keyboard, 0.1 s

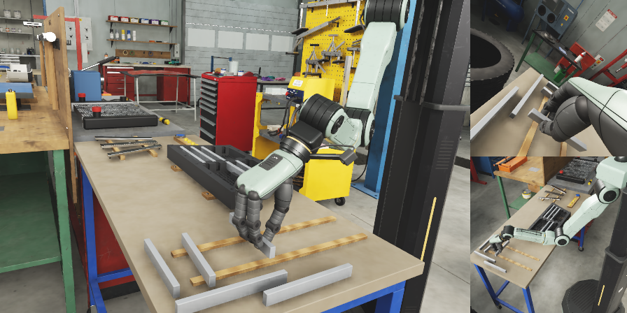R 67 336 631, -5 100 -3, -87 -5 -49, 7, tips 20 41 148, 31 67 150, 9 67 150, -13 48 73. Base. Camera 398, 1 28 96, 100 -5 0

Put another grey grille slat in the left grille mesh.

> d2 r11 w17 x7
